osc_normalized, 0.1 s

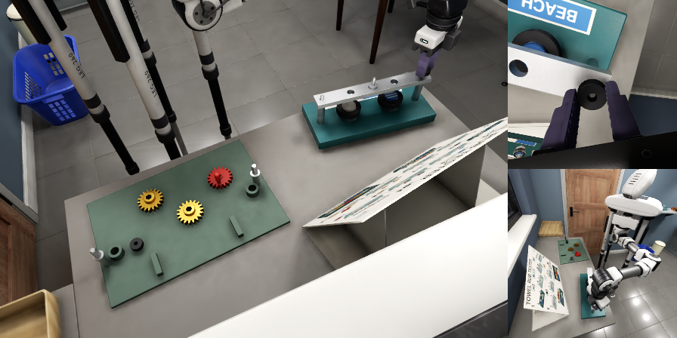R 808 74 954, 0 0 -100, 40 92 0, 27. Camera 770 -746 1580, -31 51 -80, 91 39 -10

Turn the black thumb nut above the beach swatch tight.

[0.000, -0.001, 0.006, 0.000, 0.000, 0.042, 0.30]
